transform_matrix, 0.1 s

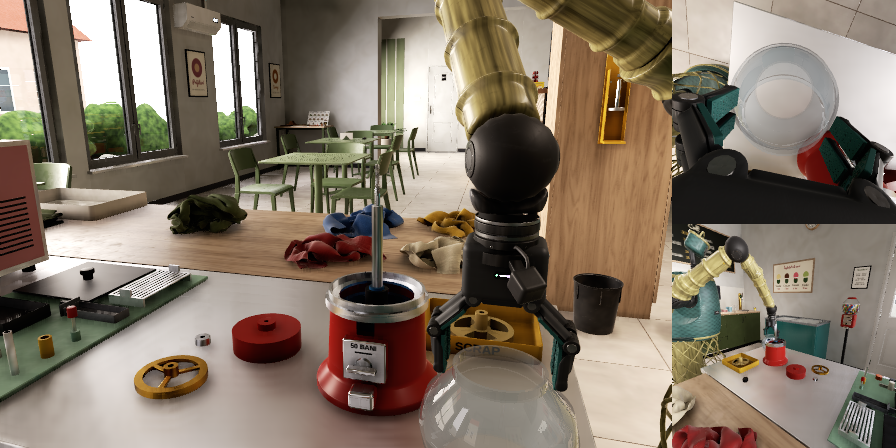R 634 71 129, -1 0 -100, 85 -52 -1, 108. Base. Camera 903 513 415, -19 -95 -24, -98 20 -2
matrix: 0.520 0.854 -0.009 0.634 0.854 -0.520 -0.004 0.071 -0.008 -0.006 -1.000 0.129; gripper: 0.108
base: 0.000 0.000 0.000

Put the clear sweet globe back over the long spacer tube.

matrix: 0.521 0.854 -0.009 0.633 0.854 -0.521 -0.004 0.071 -0.008 -0.006 -1.000 0.129; gripper: 0.086
